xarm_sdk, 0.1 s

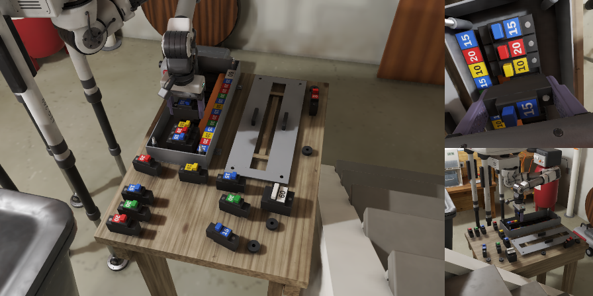R 528 -120 96, 0 0 -100, -99 17 0, 75. Base. Camera 711 -937 856, -7 67 -74, 100 7 -4
arm.set_servo_cartesian([528.0, -119.9, 95.9, -180.0, 0.3, -99.7])
arm.set_gripper_position(583)
base.move(0.0, 0.0, 0.0)

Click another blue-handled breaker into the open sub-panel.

arm.set_servo_cartesian([528.8, -118.7, 68.9, -179.9, 0.2, -99.7])
arm.set_gripper_position(506)
base.move(-0.1, -0.1, 0.0)
